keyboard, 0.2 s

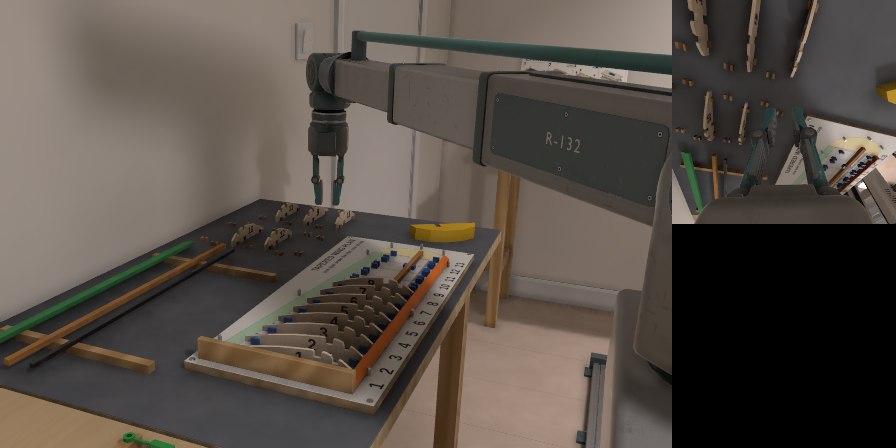R -9 320 1230, 0 100 0, 100 0 -8, 20. Camera 397, 1 29 96, 100 -2 0

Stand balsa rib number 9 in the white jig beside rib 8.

> a8 f1 w35 e8
